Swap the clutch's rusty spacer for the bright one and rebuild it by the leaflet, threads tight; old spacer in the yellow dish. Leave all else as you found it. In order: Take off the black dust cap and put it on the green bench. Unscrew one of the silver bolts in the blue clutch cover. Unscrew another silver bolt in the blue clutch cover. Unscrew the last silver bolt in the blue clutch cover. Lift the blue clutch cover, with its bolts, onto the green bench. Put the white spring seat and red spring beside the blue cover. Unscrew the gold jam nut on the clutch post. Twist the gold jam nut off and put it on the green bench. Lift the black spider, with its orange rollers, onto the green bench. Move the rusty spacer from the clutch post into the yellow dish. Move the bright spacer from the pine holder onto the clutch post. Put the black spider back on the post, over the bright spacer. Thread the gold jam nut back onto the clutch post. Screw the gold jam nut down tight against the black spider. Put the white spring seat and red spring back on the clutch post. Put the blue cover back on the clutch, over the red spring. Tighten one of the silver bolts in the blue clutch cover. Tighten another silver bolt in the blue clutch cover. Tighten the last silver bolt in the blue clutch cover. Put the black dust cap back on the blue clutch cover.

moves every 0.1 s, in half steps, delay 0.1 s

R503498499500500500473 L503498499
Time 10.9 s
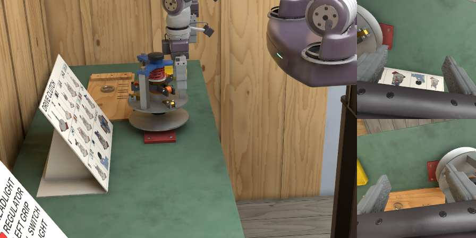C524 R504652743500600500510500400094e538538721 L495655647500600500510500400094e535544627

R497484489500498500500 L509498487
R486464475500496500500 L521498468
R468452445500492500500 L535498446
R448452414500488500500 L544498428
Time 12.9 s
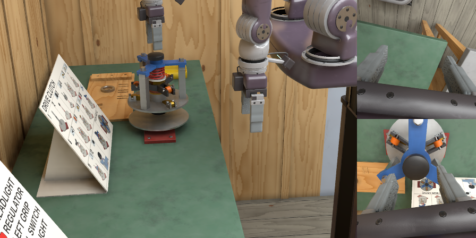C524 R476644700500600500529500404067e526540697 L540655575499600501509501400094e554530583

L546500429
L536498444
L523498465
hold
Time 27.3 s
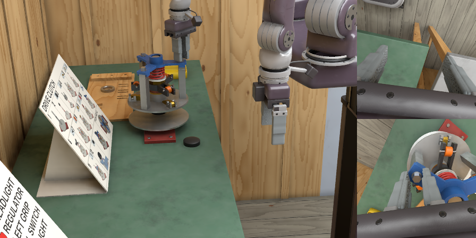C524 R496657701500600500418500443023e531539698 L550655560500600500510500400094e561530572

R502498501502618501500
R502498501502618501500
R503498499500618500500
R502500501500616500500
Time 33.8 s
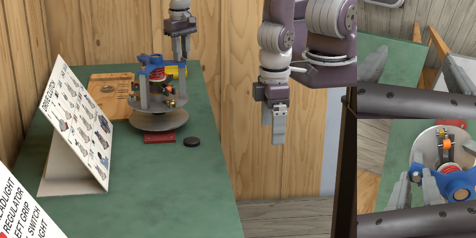C524 R496656701500600500412500452023e531539698 L550655560500600500510500400094e561530572

R502498501502618501500
R503498499502618501500
R503498499500618500500
R502498501500618500500
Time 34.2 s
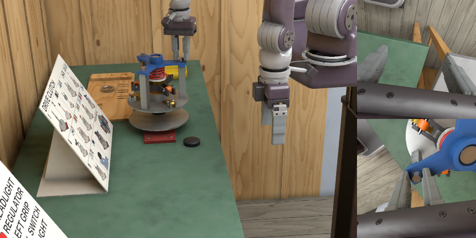C524 R496656701500600500407500537023e532539698 L550655560500600500510500400094e561530572

R502498501502590501500
R502500501502544501500
R502500501499512502477
R502498501
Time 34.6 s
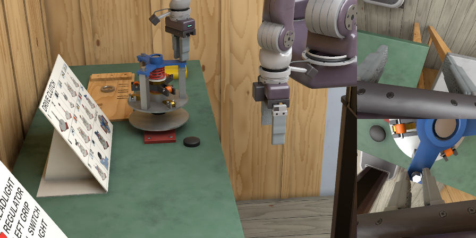C524 R496656701500600500439500579023e531539698 L550655560500600500510500400094e561530572

hold
hold
R503498499500474500500
R503498499500428500500
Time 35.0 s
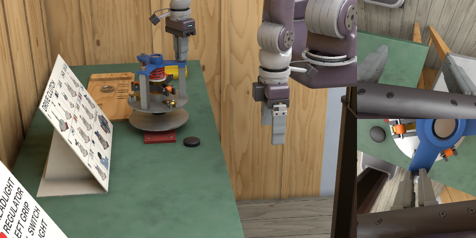C524 R496656701500600500437500578012e532539698 L550655560500600500510500400094e561530572

R502498501500394500500
R502498501500384500500
R502498501500382500500
R502498501500382500500
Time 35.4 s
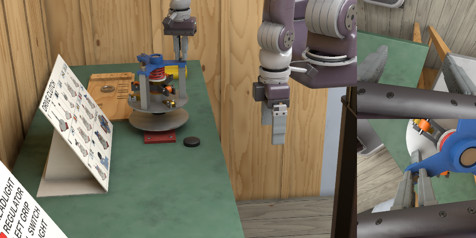C524 R496656701500600500400500502012e532539698 L550655560500600500510500400094e561530572

R502498501500382500500
R502498501498382499500
R502498501498382499500
R502498501500382500500
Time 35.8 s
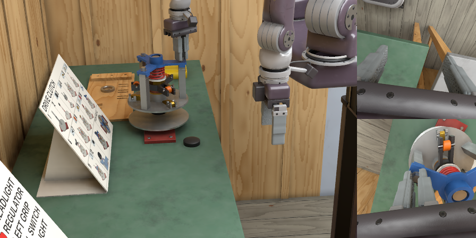C524 R496656701500600500427500432012e532539698 L550655560500600500510500400094e561530572

R502498501500382500500
R502498501500382500500
R502498501500384500500
R502498501500382500500
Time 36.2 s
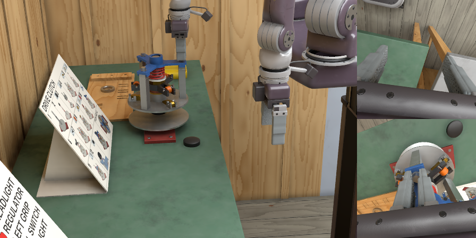C524 R496656701500600500505500400012e532539698 L550655560500600500510500400094e561530572

R502498501500382500500
R503498499498382499500
R503498499498382499500
R502498501498382499500
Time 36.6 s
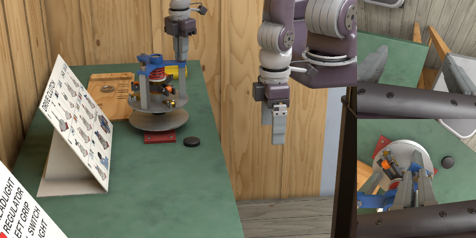C524 R496656701500600500580500440012e532539698 L550655560500600500510500400094e561530572

R502498501499382502500
R503498499499382502500e495494502 Le502500501
R503498499500382500500
R502498501500384500500
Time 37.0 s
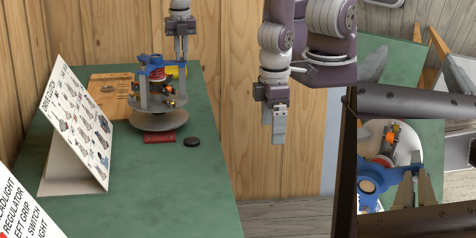C524 R496656701500600500594500533012e531539698 L550655560500600500510500400094e561530572

R502498501498382499500
R502496501498382499500
R502498501499408502500
R503498499499454502500
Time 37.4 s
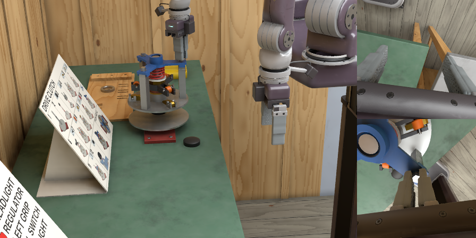C524 R496656701500600500542500591012e531539698 L550655560500600500510500400094e561530572

hold
hold
hold
R502498501500500500511
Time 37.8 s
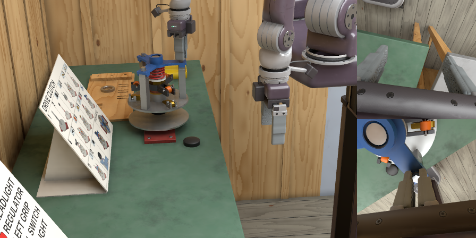C524 R496656701500600500537500593012e531539698 L550655560500600500510500400094e561530572

hold
hold
hold
R504498502500526500500
R504498500500572500500
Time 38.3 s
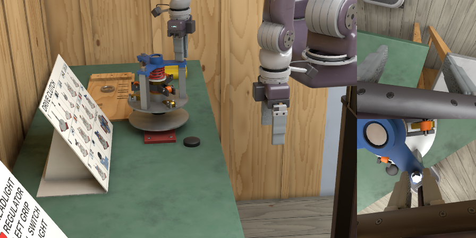C524 R496656701500600500539500592023e531539698 L550655560500600500510500400094e561530572

R503498499500606500500
R502498501500618500500
R502498501500618500500
R502498501500616500500
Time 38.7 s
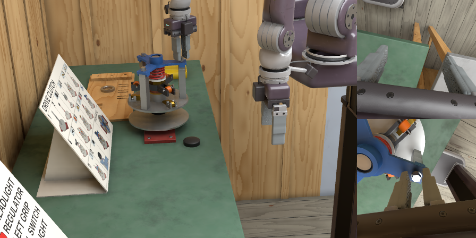C524 R496656701500600500592500540023e531539698 L550655560500600500510500400094e561530572

R502500501500618500500
R502500501501618498500
R502498501501618498500
R502498501502618501500
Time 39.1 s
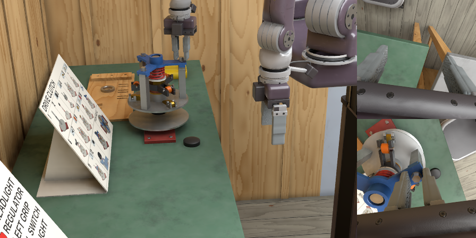C524 R496656701500600500594500465023e531539698 L550655560500600500510500400094e561530572

R503498499502618501500
R503498499500618500500
R502498501500618500500
R504500502500616500500
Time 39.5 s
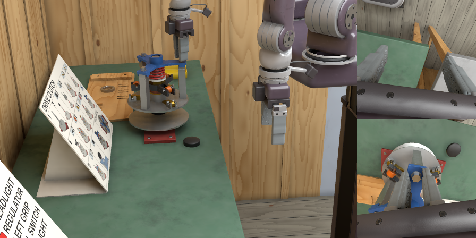C524 R496656701500600500523500403023e531539698 L550655560500600500510500400094e561530572

R502500501500616500500
R502498501500618500500
R503498499500618500500
R503498499500618500500
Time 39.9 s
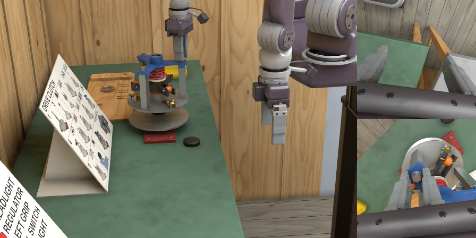C524 R496656701500600500441500419023e531539698 L550655560500600500510500400094e561530572

R502498501500618500500
R502498501500618500500
R502500501502618501500
R502500501502618501500
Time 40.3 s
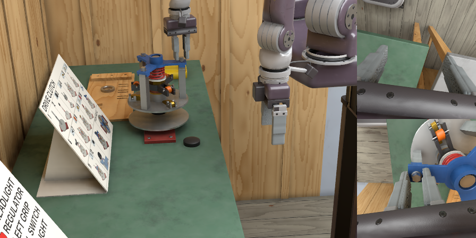C524 R496656701500600500400500494023e531539698 L550655560500600500510500400094e561530572

R502498501500616500500
R502498501500618500500
R502498501502592501500
R503498499502544501500
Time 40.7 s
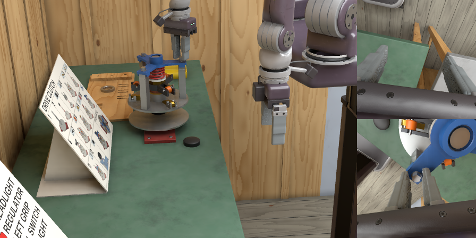C524 R496656701500600500424500565023e531539698 L550655560500600500510500400094e561530572

R503498499499512502477
hold
hold
hold
